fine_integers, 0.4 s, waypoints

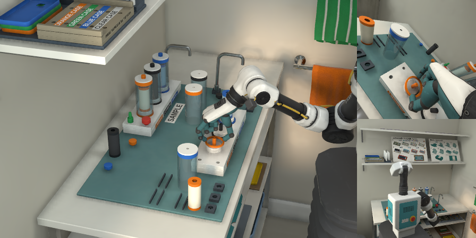R 446 -298 897, 2 3 -100, 98 18 2, 32, tips 16 15 114, 15 78 115, 7 45 63, -10 43 56, -22 42 51. Base. Camera 373 1238 1889, 10 -85 -51, -99 -11 -1
44606,-29758,89661,-20093,-24103,-469,3169,1554,1463,11353,1502,7756,11452,656,4509,6258,-1006,4335,5583,-2186,4193,5098,0,0,0

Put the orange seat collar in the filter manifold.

44686,-29873,89384,-20101,-24109,-472,1669,1791,3610,10801,1793,5899,10811,657,4511,6278,-1044,4294,5573,-2128,4130,5094,-4,-8,0
